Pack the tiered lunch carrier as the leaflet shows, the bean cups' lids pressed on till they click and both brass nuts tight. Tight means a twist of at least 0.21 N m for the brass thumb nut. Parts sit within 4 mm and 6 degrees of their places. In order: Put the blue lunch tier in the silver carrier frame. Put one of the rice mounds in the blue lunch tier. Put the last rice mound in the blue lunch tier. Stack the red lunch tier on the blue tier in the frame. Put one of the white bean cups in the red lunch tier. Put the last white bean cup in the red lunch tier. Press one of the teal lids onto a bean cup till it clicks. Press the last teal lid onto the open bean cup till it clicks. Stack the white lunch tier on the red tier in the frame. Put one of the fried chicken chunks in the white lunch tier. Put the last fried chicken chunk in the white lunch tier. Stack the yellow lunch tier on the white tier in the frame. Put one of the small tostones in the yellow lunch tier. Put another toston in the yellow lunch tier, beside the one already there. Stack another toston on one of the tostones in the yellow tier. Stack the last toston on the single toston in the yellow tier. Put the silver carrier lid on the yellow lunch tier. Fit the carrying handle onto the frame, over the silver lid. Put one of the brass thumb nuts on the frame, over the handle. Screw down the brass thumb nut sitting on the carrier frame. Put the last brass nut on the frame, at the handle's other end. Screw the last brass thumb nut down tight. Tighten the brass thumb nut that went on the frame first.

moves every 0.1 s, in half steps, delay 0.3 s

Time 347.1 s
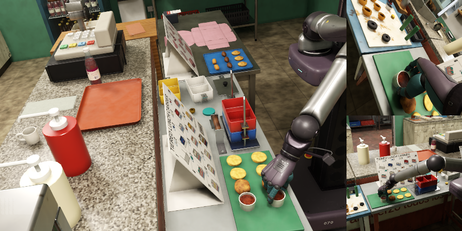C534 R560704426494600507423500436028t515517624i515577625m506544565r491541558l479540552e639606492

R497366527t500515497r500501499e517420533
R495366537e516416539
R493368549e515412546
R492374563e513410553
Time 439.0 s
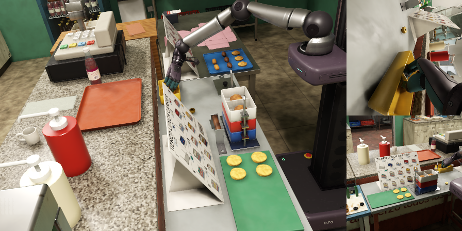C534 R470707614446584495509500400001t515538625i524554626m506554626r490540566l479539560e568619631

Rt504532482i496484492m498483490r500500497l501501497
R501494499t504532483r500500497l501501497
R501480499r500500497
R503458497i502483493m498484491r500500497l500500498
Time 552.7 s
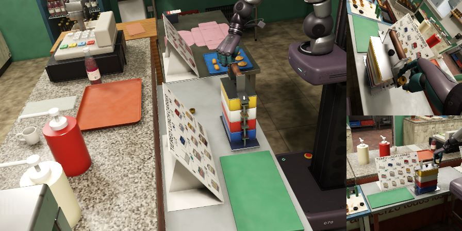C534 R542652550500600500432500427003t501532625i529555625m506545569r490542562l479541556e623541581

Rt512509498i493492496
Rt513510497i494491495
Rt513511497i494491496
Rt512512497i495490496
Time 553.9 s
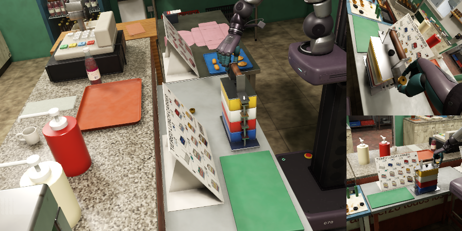C534 R542652550500600500432500427018t514522625i516566625m506545569r490542562l479541556e623541581

Rt494509499i507492499
Rt503510499i499490498
Rt509512499i493488497
Rt510512499i492488497
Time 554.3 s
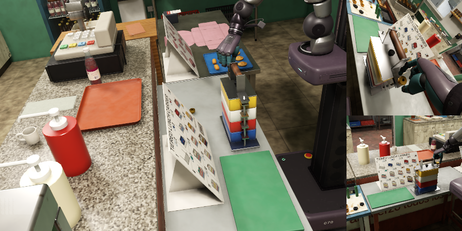C534 R542652550500600500432500427010t499527625i530560625m506545569r490542562l479541556e623541581

Rt511508500i494492497
hold
Rt512508499i494492496
Rt513508498i494492496
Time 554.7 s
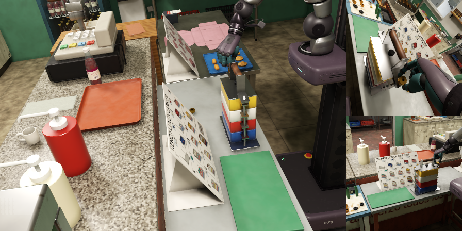C534 R542652550500600500432500427003t501532624i528555625m506545569r490542562l479541556e623541581

Rt513509497i493492496
Rt513511497i494491496
R501500501t513512497i495490496
Ri496489496
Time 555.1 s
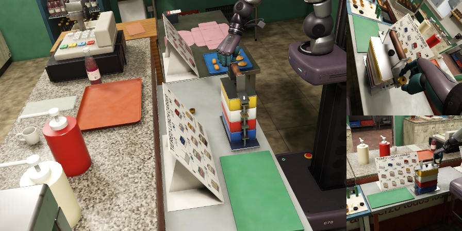C534 R542652550500600500432500427008t504528625i524559625m506545569r490542562l479541556e623541581

hold
Rt503499500i499503500
Rt501496500i500505500
Rt499496500i502504500
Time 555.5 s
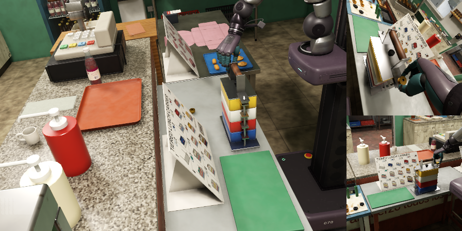C534 R542652550500600500432500427013t513525625i516562625m506545569r490542562l479541556e623541581

Rt493499500i506501500
Rt487503500i512497500
Rt486507500i514494500
Rt490508499i509493499
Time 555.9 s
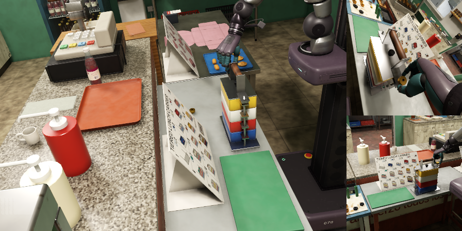C534 R542652550500600500432500427018t514522625i517566625m506545569r490542562l479541556e623541581

Rt499510499i501491499
Rt507512499i495489497
Rt511512499i493487497
Rt511508500i494491497
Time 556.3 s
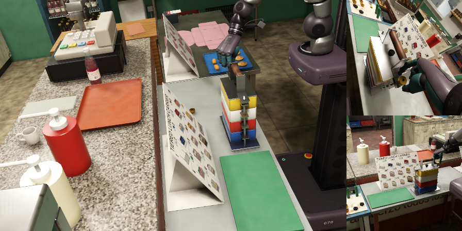C534 R542652550500600500432500427008t498529625i531559625m506545569r490542562l479541556e623541581

Rt511508499i494492497
R503500500t511508499i494492496
Rt512509498i494492496
Rt513509498i494492496
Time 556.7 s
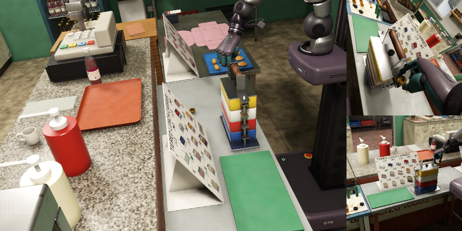C534 R542652550500600500432500427004t501531625i528556625m506545569r490542562l479541556e623541581

Rt514510497i494491496
Ri494490496
Rt512513497
Ri497489496
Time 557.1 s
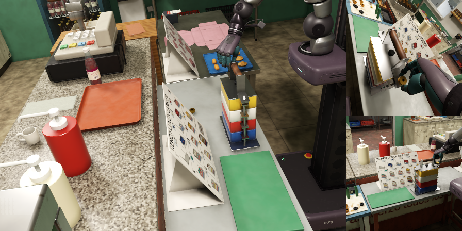C534 R542652550500600500432500427009t505528625i523559625m506545569r490542562l479541556e623541581

Rt504500500i498502500
Rt502497500i499505500
Rt500496500
Rt496498499i504502499
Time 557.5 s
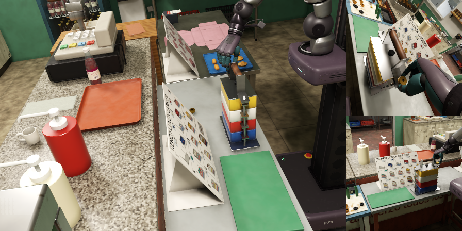C534 R542652550500600500432500427013t513525625i516562625m506545569r490542562l479541556e623541581

Rt490501500i510499500
Rt486506500i514495500
Rt487508500i512493500
Rt495509499i505492499
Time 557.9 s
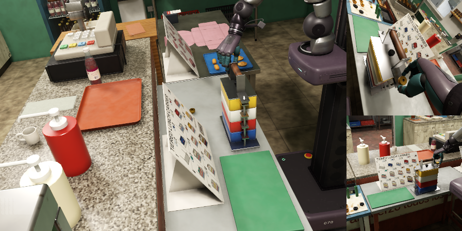C534 R542652550500600500432500427018t512522625i518566625m506545569r490542562l479541556e623541581

Rt504511499i497490498
Rt510512499i493487497
Rt512508500i494491497
Ri494492497
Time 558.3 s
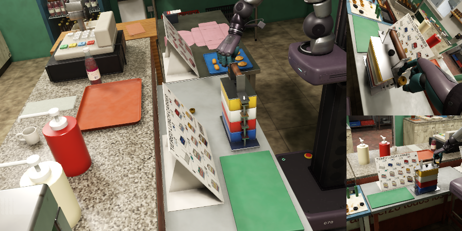C534 R542652550500600500432500427006t498531624i531558625m506545569r490542562l479541556e623541581

Rt511508499
Rt512508498i494492496
Rt513509498i494492496
Rt513510498i493492496
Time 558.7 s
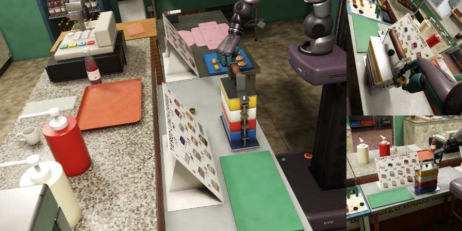C534 R542652550500600500432500427005t502531625i528556625m506545569r490542562l479541556e623541581

Rt513511497i494491496
Rt513512497i495490496
hold
Rt505500500i497501500
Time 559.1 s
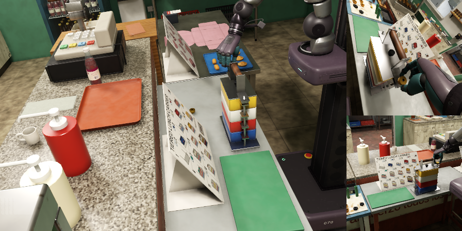C534 R542652550500600500432500427010t506527625i522560625m506545569r490542562l479541556e623541581

Rt503498500i498503500
Rt501496500i498505500
Rt498497499i502503499
Rt492500500i508501500
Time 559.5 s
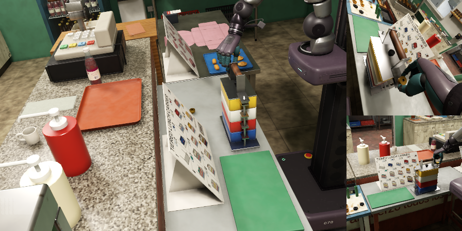C534 R542652550500600500432500427014t514525625i516563626m506545569r490542562l479541556e623541581

Rt487504500i513496500
Rt486508500i513493500
Rt492508500i508492500
Rt501510500i500491499
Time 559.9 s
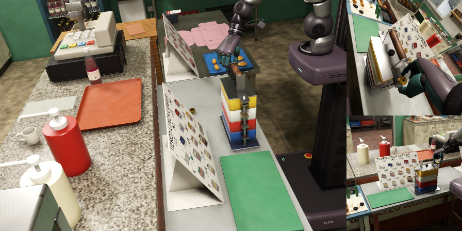C534 R542652550500600500432500427018t509522625i521566625m506545569r490542562l479541556e623541581

Rt508512499i494488497
Rt510513499i492488496
Rt511508499i494492497
hold
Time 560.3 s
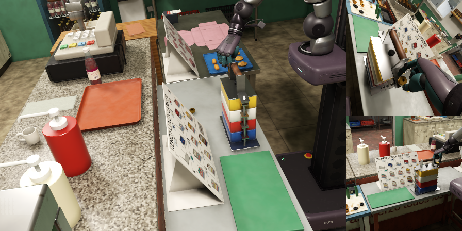C534 R542652550500600500432500427004t500531625i530556625m506545569r490542562l479541556e623541581

Rt512508498i495492496
Rt512509498i494492496
Rt513509498i493492496
Rt513510497i493492496
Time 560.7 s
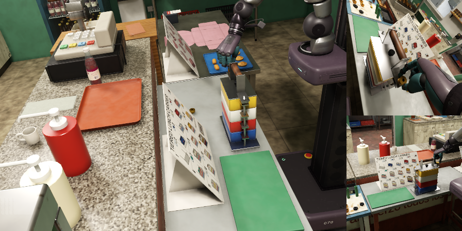C534 R542652550500600500432500427005t502530625i527556625m506545569r490542562l479541556e623541581

Rt513512497
Ri496489496
Rt509514496
Rt503499500i497502500
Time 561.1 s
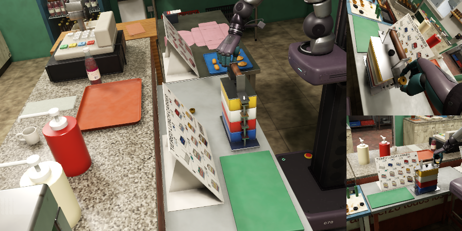C534 R542653550500600500432500427011t508526625i520560625m506545569r490542562l479541556e623541581

Rt502496500i499505500
Rt500496500i501505500
Rt495498500i506502500
Rt488502500i511498500
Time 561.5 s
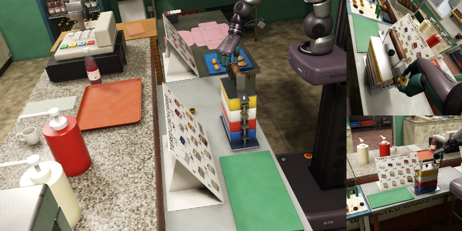C534 R542652550500600500432500427014t514524625i516563626m506545569r490542562l479541556e623541581

Rt485507500i513494500
Rt489509499i510492499
Rt497509500i503492499
Rt506511499i496489497
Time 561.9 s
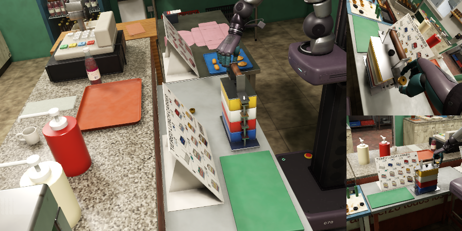C534 R542652550500600500432500427017t506523625i524565626m506545569r490542562l479541556e623541581

Rt510512499i493488497
Rt511508499
Rt511508499i494492497
Rt511508499
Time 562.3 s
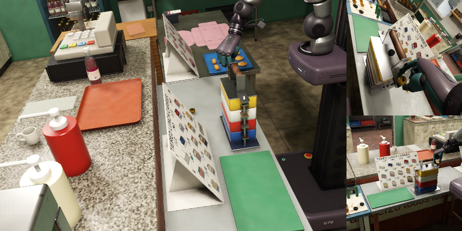C534 R542652550500600500432500427003t500532625i529555624m506545569r490542562l479541556e623541581

Rt512508499i494492496
Rt513509498i494492496
Rt513510498i493492496
Rt513511497i494491496
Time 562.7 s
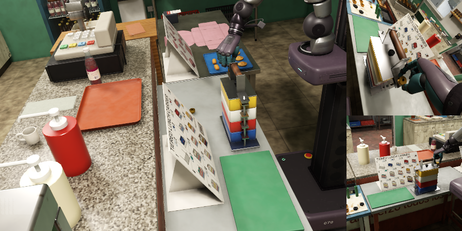C534 R542652550500600500432500427006t502530625i527556625m506545569r490542562l479541556e623541581

Rt512513497i495490496
Rt511514496
Rt504500500i497501500
Rt502497500i499504500
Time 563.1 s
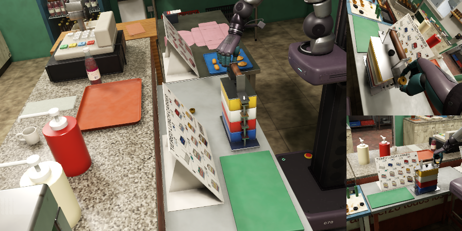C534 R542652550500600500432500427012t509526625i519561625m506545569r490542562l479541556e623541581

Rt501496500i500505500
Rt497498499i504503499
R501500501t490501500i509500500
Rt486505500i513495500
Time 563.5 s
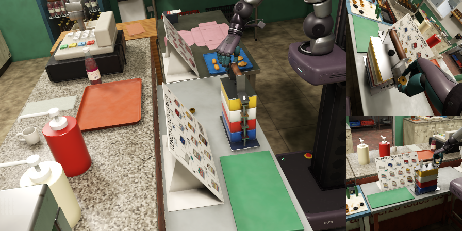C534 R542652550500600500432500427016t514523625i515564625m506545569r490542562l479541556e623541581

Rt486508500i512493500
Rt493508499i506492499
Rt503510499i499490498
Rt509512499i493488497
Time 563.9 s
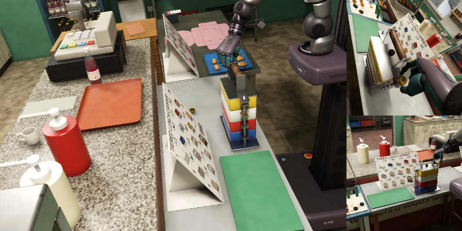C534 R542653550500600500432500427014t503525625i527563625m506545569r490542562l479541556e623541581

Rt511512499i493488497
Rt511508500i494492498
Rt512508500i495492497
Rt512508499i494492496
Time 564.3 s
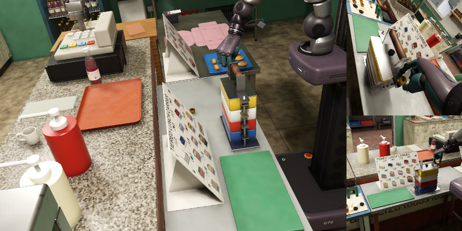C534 R542653550500600500432500427003t500532624i529555625m506545569r490542562l479541556e622541581

Rt513509498i494492496
Rt513509497i493492495
Rt514511497
Rt513512497i495490496
